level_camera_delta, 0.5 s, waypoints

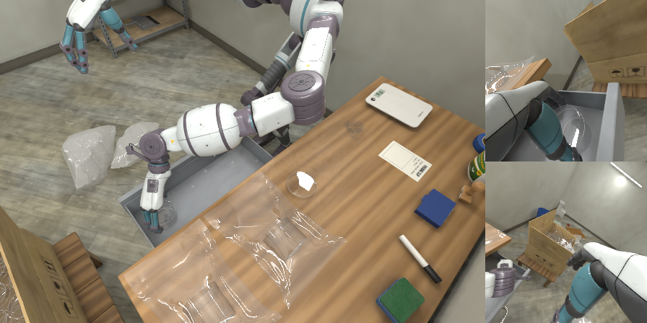R -352 402 630, 0 100 0, -75 0 -67, 119, tips 21 -14 152, 30 130 154, 6 130 155. L -277 830 387, 0 100 0, 6 0 100, 104, tips 21 4 153, 30 -120 155, 6 -120 155. Camera 1544, 1 81 58, 100 -1 0

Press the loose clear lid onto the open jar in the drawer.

R500500500 L519379501500499500515t500509499i500491499m500490500
